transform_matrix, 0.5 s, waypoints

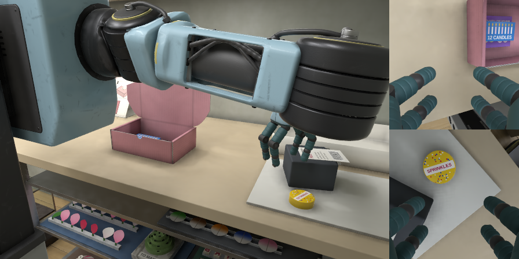R 324 -444 965, 1 1 -100, -72 69 0, 63, tips 19 -39 131, 19 40 131, -19 39 131, -19 -39 131. L 379 235 1025, 12 -34 -93, -6 -94 34, 39, tips 19 28 131, 19 -27 131, -19 -28 131, -19 28 131. Base. Camera -280 -494 1223, 85 40 -33, 43 -90 1
right matrix: -0.694 -0.720 0.006 0.324 -0.720 0.694 0.008 -0.444 -0.010 0.001 -1.000 0.965; gripper: 0.063; thumb: 0.019 -0.039 0.131; index: 0.019 0.040 0.131; middle: -0.019 0.039 0.131; ring: -0.019 -0.039 0.131
left matrix: 0.990 -0.065 0.122 0.379 -0.019 -0.939 -0.344 0.235 0.137 0.338 -0.931 1.025; gripper: 0.039; thumb: 0.019 0.028 0.131; index: 0.019 -0.027 0.131; middle: -0.019 -0.028 0.131; ring: -0.019 0.028 0.131
base: 0.000 0.000 0.000

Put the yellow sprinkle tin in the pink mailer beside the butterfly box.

right matrix: -0.744 -0.668 0.001 0.311 -0.668 0.744 -0.004 -0.491 0.002 -0.004 -1.000 0.962; thumb: 0.019 -0.040 0.131; middle: -0.019 0.040 0.131; ring: -0.019 -0.040 0.131
left matrix: 0.990 -0.064 0.122 0.379 -0.019 -0.939 -0.343 0.235 0.137 0.337 -0.931 1.025; index: 0.019 -0.028 0.131
